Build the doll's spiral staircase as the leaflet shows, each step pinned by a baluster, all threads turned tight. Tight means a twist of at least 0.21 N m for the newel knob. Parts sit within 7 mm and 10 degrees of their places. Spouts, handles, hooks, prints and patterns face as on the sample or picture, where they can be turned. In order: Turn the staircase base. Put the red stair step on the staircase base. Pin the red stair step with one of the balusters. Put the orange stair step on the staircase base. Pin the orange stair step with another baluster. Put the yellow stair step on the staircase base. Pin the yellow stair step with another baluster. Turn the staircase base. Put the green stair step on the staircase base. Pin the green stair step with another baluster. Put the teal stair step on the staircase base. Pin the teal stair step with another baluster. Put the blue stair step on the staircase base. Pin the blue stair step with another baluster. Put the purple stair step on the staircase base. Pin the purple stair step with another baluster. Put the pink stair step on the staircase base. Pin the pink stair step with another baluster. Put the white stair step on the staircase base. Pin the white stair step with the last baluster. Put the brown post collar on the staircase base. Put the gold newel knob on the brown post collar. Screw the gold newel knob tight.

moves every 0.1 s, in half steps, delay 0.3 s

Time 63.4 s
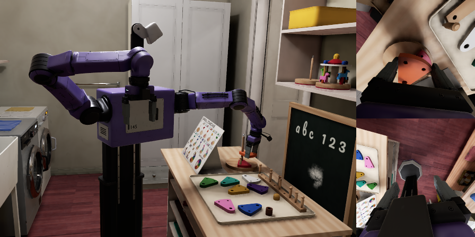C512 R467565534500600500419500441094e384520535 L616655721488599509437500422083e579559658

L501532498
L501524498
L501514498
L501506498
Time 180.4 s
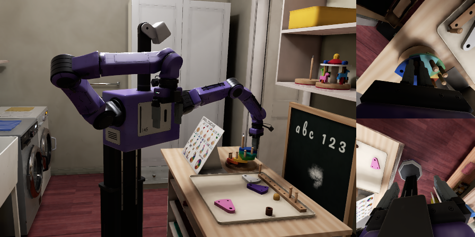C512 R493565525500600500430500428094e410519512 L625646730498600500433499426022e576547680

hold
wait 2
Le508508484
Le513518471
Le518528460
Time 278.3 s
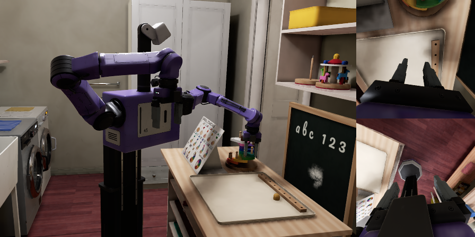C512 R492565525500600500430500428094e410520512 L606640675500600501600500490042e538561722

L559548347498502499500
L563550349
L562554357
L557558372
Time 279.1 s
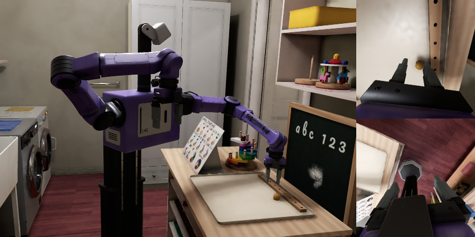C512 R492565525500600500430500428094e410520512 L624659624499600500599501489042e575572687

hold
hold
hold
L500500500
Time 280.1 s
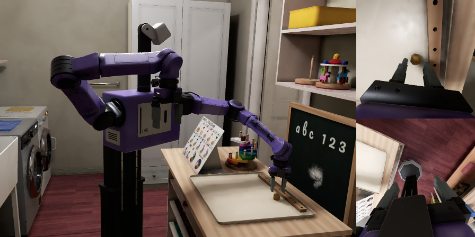C512 R492565525500600500430500428094e410520512 L627665617500600500599500489042e579575676

L500540500
L500534500
L500522500
hold
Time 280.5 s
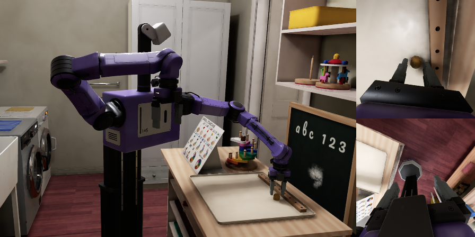C512 R492565525500600500430500428094e410520512 L627670617499600500599501488042e579577674

hold
hold
L500500500500502500460
L500500500500502500460
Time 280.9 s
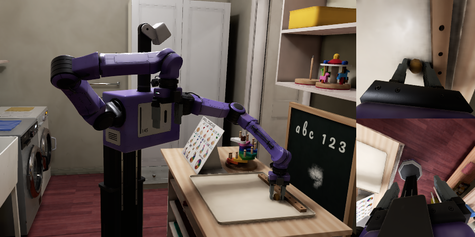C512 R492565525500600500430500428094e410520512 L627675617499600500599501488042e579579672

L500500500500500500471
hold
hold
hold
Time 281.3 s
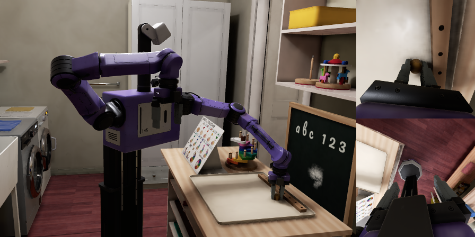C512 R492565525500600500430500428094e410520512 L627675617500600500599500488029e579579672

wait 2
L497490516500492500500
L494480537500482500500
L489464567500468500500
L484452592500456500500
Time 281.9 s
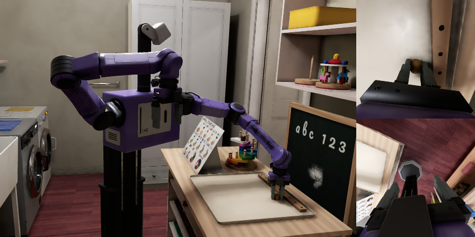C512 R492565525500600500430500428094e410520512 L627675617500600500599500488029e579579672

L480442616500444500500
L476436628500438500500
L475432636499434502500
L475430636499432502500e424468604
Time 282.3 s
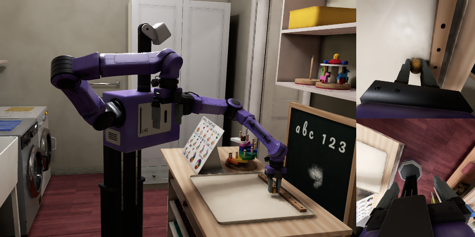C512 R492565525500600500430500428094e410520512 L625668629500600500600500508029e577575682

L476430639501432503500e418468597
Re498496499 L476430639501432503500e415466584
L476428639501432503500
L478428639502432501500
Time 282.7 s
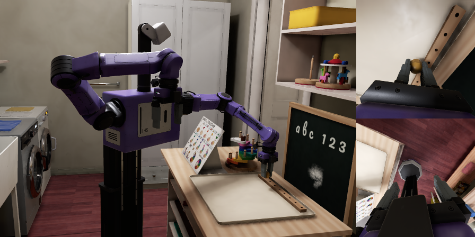C512 R492565525500600500430500428094e410520512 L621657652501600499589500546029e566569702

L478428639500432500500
L476430639500432500500
L476430639499432502500
L477428637501434503500
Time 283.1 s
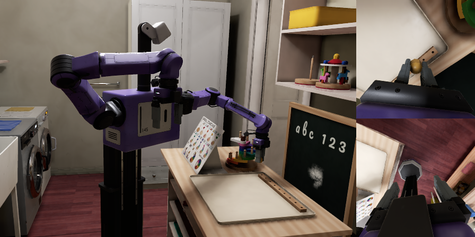C512 R492565525500600500430500428094e410520512 L617644675500600500564500577029e551563715

L478428638502434501500
L477430637500432500500
L476434639500430500500
L478440635500430500500
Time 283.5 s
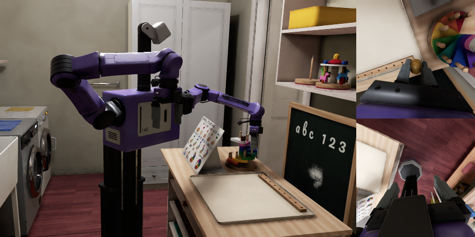C512 R492565525500600500430500428094e410520512 L613632699500600499528501596029e536559723

L478452624500432500500
L482468606500438500500
L487488576500450500500
L493504548502464501500
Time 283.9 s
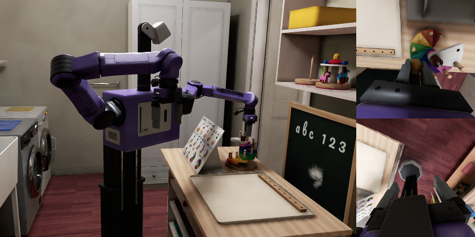C512 R492565525500600500430500428094e410520512 L609621723501600499487501599029e526554725

L496510522502480501500
L498508508
hold
hold
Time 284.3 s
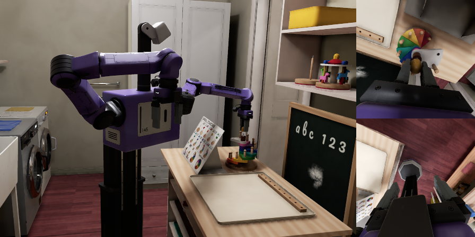C512 R492565525500600500430500428094e410520512 L607619736501600499459501591029e524552725

hold
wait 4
L501510498
L501518498
L501524498
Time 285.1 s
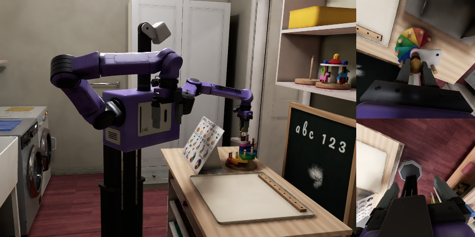C512 R492565525500600500430500428094e410520512 L607620736500600500457501590029e524552725

L501524498
L498522499
L498520499
L500514500
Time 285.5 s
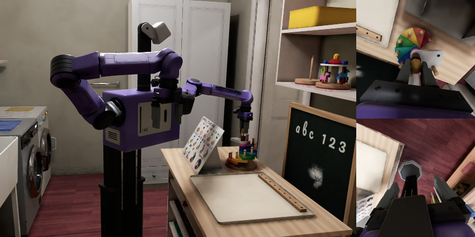C512 R492565525500600500430500428094e410520512 L607622736500600500458500591029e525552725

L501508498
hold
hold
hold
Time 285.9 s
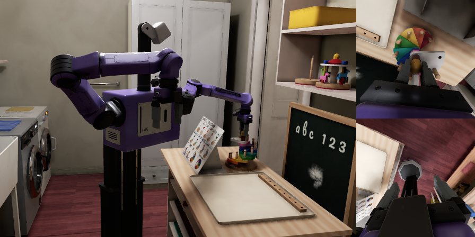C512 R492565525500600500430500428094e410520512 L607626736500600500458500591029e525553726

L499502497500524500500
L499502497500550500500
L499502497500586500500e493530506
L499502497500610500500
L499502497500626500500
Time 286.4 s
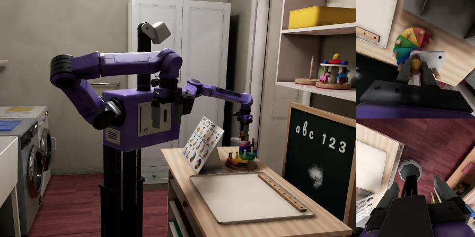C512 R492565525500600500430500428094e410520512 L607626736500600500460500592029e525553725

L499502497500630500500e496540505
L499502497501630498500
L501502498501632498500
L500502500501632498500e497540501
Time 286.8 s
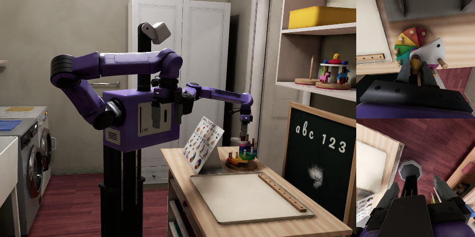C512 R492565525500600500430500428094e410520512 L607626736500600500516500599029e524558726

L500502500501632498500
L500502500501632498500
L500502500501632498500e496542498
L500502500501632498500
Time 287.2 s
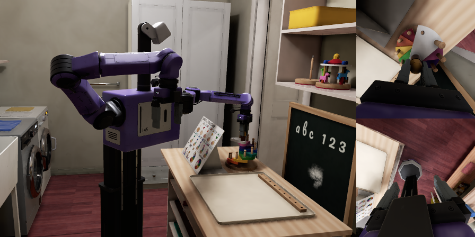C512 R492565525500600500430500428094e410520512 L607626736500600500581500559029e524565727

L501502498501630498500
L501502498499630497500e500540496
L503502499499632497500
L503502499499632497500
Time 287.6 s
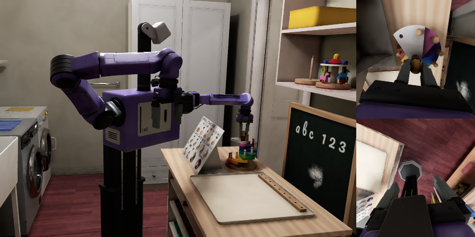C512 R492565525500600500430500428094e410520512 L607626736500600500599500485029e523571727

L503502499499632497500e502540492
L503502499499632497500
L503502499499628497500
L503500499499612497500
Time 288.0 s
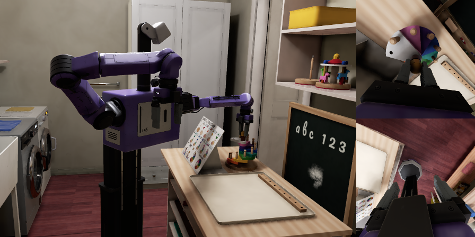C512 R492565525500600500430500428094e410520512 L607626736500600500560500420029e524577726

L503500499499590497500e503526493
L503500499498556499500
hold
hold
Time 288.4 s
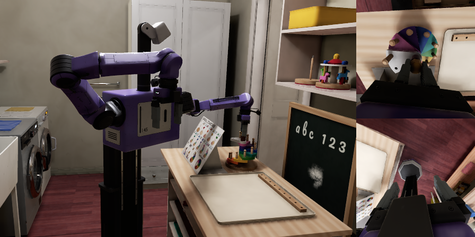C512 R492565525500600500430500428094e410520512 L607626736500600500490500400029e524582725

hold
hold
L501500498498502499515
hold
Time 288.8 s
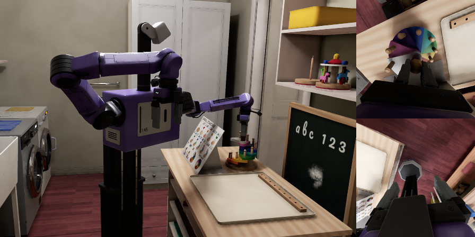C512 R492565525500600500430500428094e410520512 L607626736500600500466500406029e525584724

hold
hold
L500500500500486500500
L500500500500464500500
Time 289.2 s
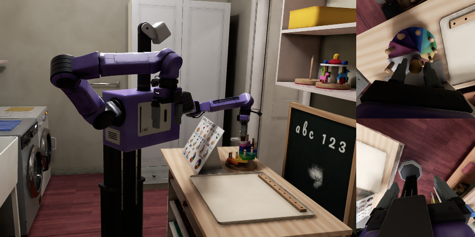C512 R492565525500600500430500428094e410520512 L607626736500600500466500406044e525584724

L500500500500432500500
L500500500500404500500e495480506
L500500500500382500500
L500500500500372500500
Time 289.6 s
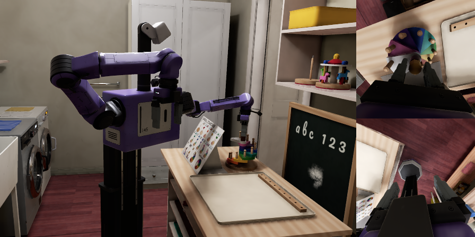C512 R492565525500600500430500428094e410520512 L607626736500600499477499403044e525584724

L500498500500370500500e497468507
L500498500500370500500
L500498500500370500500
L498500499499370502500e496466505
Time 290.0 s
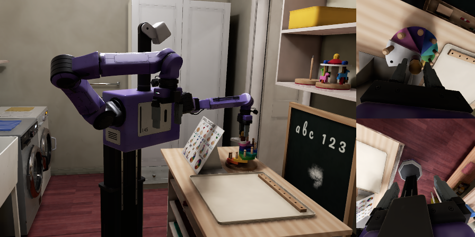C512 R492565525500600500430500428094e410520512 L607626736500600500544499410044e524579725

L498500499499370502500
L500500500500370500500
L500500500500370500500e501466503
L500500500500370500500
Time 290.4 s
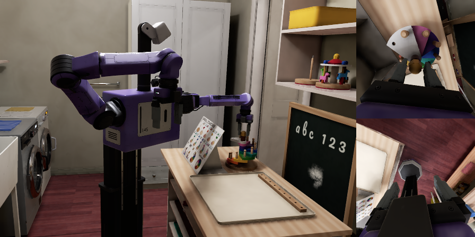C512 R492565525500600500430500428094e410520512 L607626736500600500594500467044e523573726

L500500500498370499500
L500498500498370499500e504464500
L500498500500370500500
L500498500499370502500e503468497
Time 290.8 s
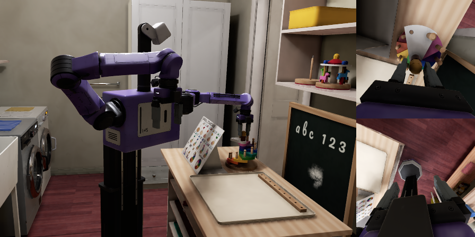C512 R492565525500600500430500428094e410520512 L607626736500600500590500543044e523567727

L500500500499370502500
L500500500498370499500
L498500499500370500500
L498500499500370500500e507466494
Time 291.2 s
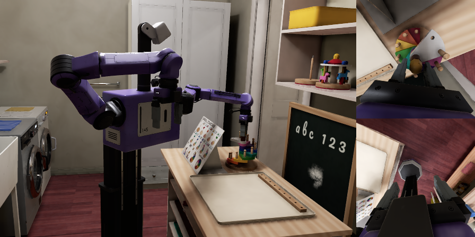C512 R492565525500600500430500428094e410520512 L607626736500600500534500594044e524561727

L498500499499370502500
L500500500498370499500
L500500500498370499500
L500498500500370500500e509464489
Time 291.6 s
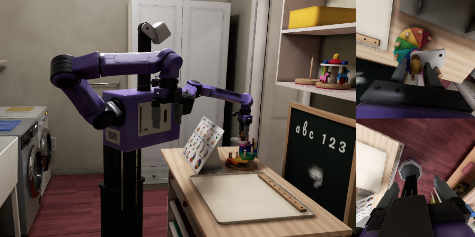C512 R492565525500600500430500428094e410520512 L607626736500600500458500591044e525554726

L500498500499370502500
L500498500499370502500
L500500500500380500500
L500500500500398500500
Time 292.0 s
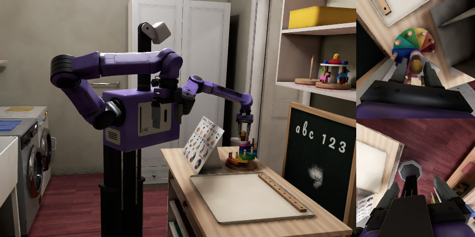C512 R492565525500600500430500428094e410520512 L607626736500600500406500535044e527548724

L500500500500428500500
hold
L500500500500486500500
hold
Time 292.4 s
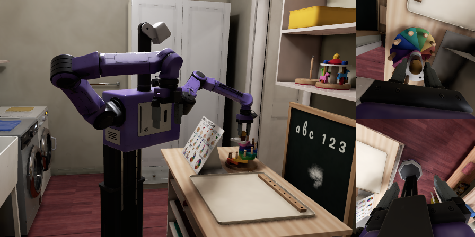C512 R492565525500600500430500428094e410520512 L607626736500600500405500468044e530541721

hold
hold
L499500497500500500460
L498500499500500500460e494506504
L500498500500500500464
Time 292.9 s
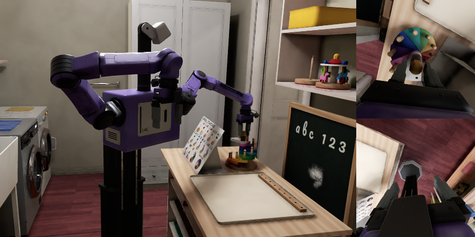C512 R492565525500600500430500428094e410520512 L607626736500600500409500458044e530540720

hold
L500500500
hold
hold
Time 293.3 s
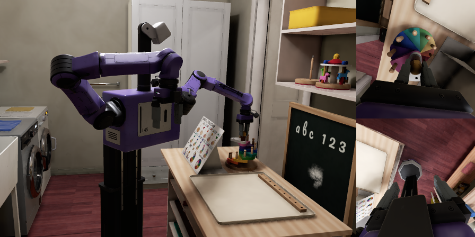C512 R492565525500600500430500428094e410520512 L607626736500600500409500458029e530541721

hold
L500500500500524500500
L500500500501550498500
L500500500501586498500
L500500500501608498500
L500500500501624498500e484540517
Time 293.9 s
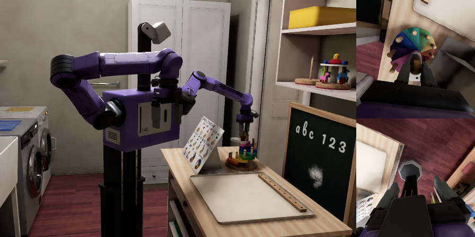C512 R492565525500600500430500428094e410520512 L607626736500600500407500464029e530541721

L502500501501630498500
L502500501499630497500
L502500501499630497500
L503500499499630497500e491540511
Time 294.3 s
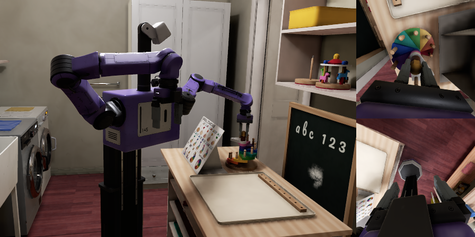C512 R492565525500600500430500428094e410520512 L607626736500600500404500526029e528545723

L503500499499630497500
L504500500499630497500
L503500499499630497500e492542507
L503500499499630497500
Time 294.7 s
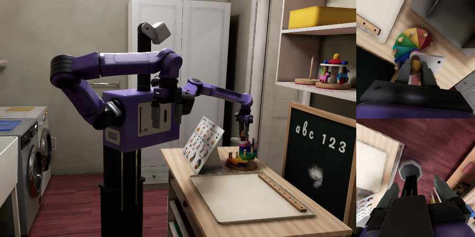C512 R492565525500600500430500428094e410520512 L606626736500600500450500587029e526552725

L503500497499630497500
L503500497499632497500e496542505
L503500497499632497500
L503500497499632497500
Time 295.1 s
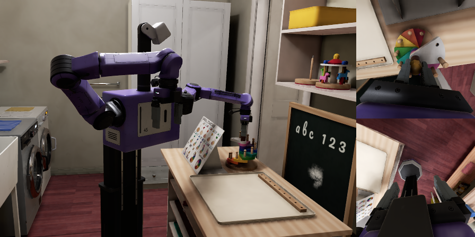C512 R492565525500600500430500428094e410520512 L606626736500600500525500597029e524559726

L504500495498630499500e498538499
L503500495498630499500
L503500495498630499500
L503500495498630499500e497538497
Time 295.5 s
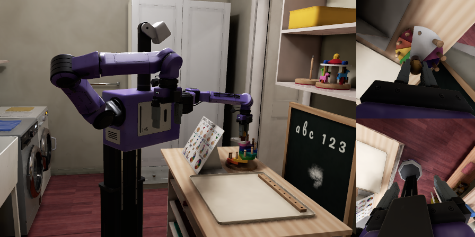C512 R492565525500600500430500428094e410519512 L607626736500600500586500551029e523565727

L502500496498630499500
L501500494498630499500
L500498496498632499500e501538494
L500498496498632499500
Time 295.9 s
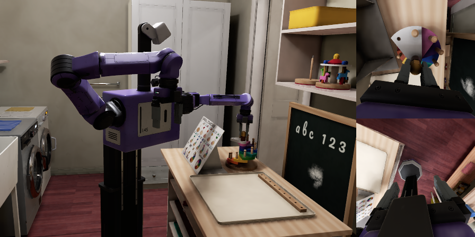C512 R492565525500600500430500428094e410520512 L607626736500600500597500476029e523571727

L500498496498632499500
L500498496498630499500e502534492
L500498496498628499500
L499498497500612500500
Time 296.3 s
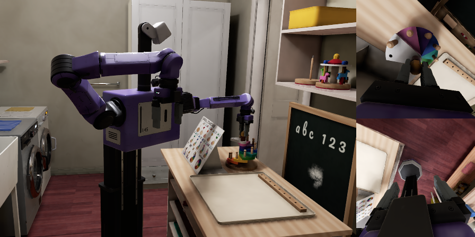C512 R493565525500600500430500428094e410520512 L607626736500600500552500415029e524577726

L499498497500588500500
L499498497500554500500
Le500512496
hold
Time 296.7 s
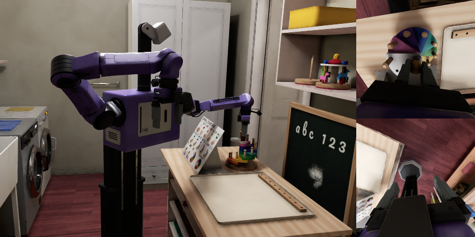C512 R492565525500600500430500428094e410520512 L607626736500600500482500402029e525583724

hold
hold
hold
L498498499498500499500
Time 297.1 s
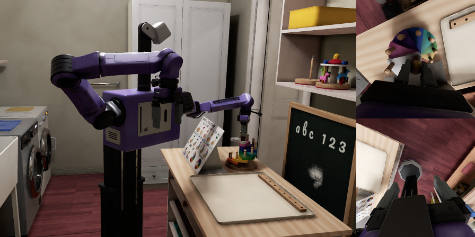C512 R492565525500600500430500428094e410520512 L607626736500600500466500406029e525585724

L498498499498500499515
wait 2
L498500499500500500500
L500500500500488500500
L500500500500464500500
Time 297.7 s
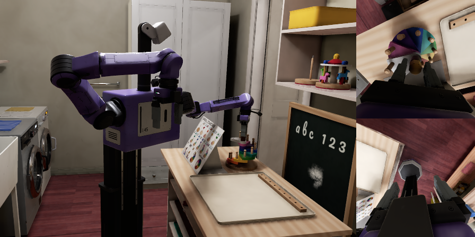C512 R492565525500600500430500428094e410520512 L607626736500600499466500406044e525585724

L500500500500432500500
L500500500500402500500e497476507
L500500500500384500500
L500498500500374500500
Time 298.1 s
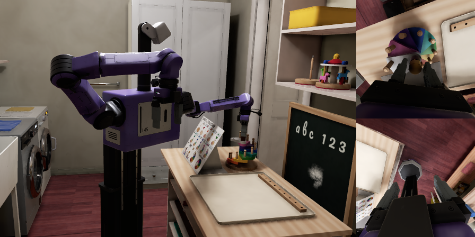C512 R492565525500600500430500428094e410520512 L607626736501600499477499403044e525584724

L500498500499370502500e497466507
L500498500499370502500
L500500500500370500500
L500500500500370500500e496468505
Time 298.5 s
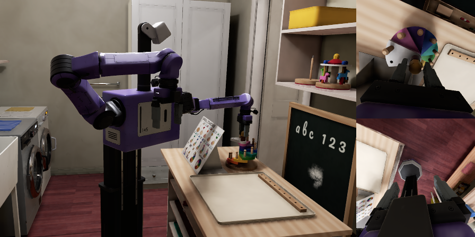C512 R492565525500600500430500428094e410520512 L607626736501600500544500410044e524579725

L498500499500370500500
L500500500498370499500
L500500500500370500500e499470502
L500500500499370502500
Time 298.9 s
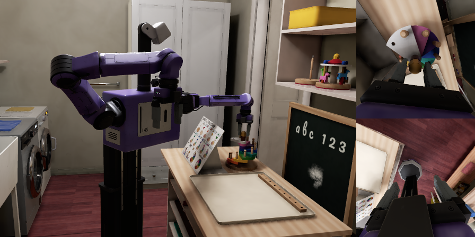C512 R492565525500600500430500428094e410520512 L607626736500600500594500467044e523573726

L500498500499370502500
L500500500498370499500
L500498500498370499500e498466499
L498500499500370500500
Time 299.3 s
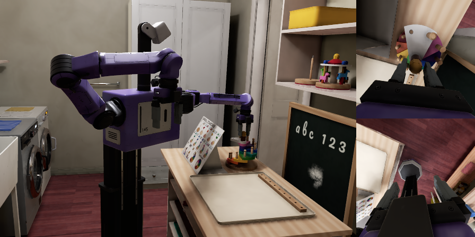C512 R492565525500600500430500428094e410520512 L607626736500600500590500543044e523568727

L498498499499368502500
L500500500499370502500e509464495
L500500500498370499500
L500500500500370500500
